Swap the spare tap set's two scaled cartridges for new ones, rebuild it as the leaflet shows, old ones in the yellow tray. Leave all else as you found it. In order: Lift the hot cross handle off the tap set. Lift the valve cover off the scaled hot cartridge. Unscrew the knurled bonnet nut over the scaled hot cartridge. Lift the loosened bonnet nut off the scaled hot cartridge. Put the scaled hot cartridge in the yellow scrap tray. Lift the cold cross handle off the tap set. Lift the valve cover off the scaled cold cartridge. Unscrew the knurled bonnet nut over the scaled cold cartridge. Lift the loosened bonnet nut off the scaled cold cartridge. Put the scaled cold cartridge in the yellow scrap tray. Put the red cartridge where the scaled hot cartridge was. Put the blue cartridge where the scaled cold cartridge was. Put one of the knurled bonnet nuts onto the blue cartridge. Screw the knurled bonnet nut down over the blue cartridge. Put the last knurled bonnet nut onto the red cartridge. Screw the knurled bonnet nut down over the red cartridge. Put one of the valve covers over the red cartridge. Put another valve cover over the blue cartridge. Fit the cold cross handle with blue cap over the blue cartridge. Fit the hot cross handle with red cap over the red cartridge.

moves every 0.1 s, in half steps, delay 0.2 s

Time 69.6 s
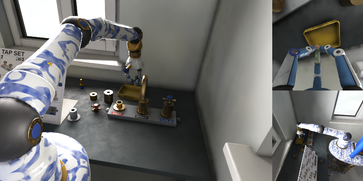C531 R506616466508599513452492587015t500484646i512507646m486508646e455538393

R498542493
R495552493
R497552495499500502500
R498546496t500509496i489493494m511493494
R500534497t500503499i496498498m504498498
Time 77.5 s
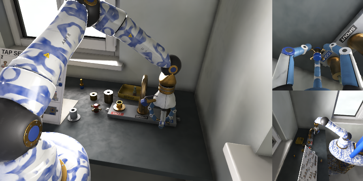C531 R531628396500600500512500599039t500472646i524514645m476513646e465521383

R496526499500510500500t500499500i501500500m499500500
R500512500500506500500t500499500i501501500m499501500
Rt500499500i501501500m499501500
Rt500498500i501501500m499501500
Rt500496500i503501500m497501500
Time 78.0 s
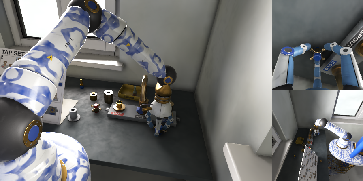C531 R530634395500600500520500598045t500469646i526515645m473515646e466524385

Rt500497500
R500496500i502501500m497502500
R500482500t500499500i502501500
R500466500500502500500t500499501i502501501
R504456498500510500500t500498501i502501501m499501500
R514450496500520500500e491488495
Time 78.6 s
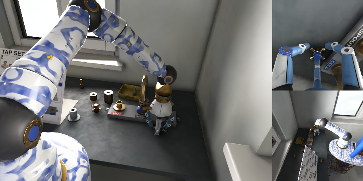C531 R530632395500600500520500598052t500466646i529516645m470517646e465522384

R537446495500526500500
R558444495500526500500i501501500
R575444499500526500500
R581444510500526500500
R573452529500526500500
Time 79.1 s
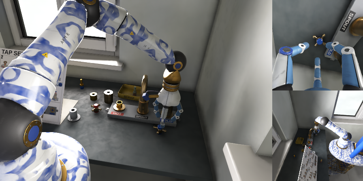C531 R540617394500600500539500592055t500464647i531518646m469517646e469520382

R554460547500526500500
R521476567500526500500e520536510
R494490580501526498500e500536518
R469508581501526498500
R456520568501526498500
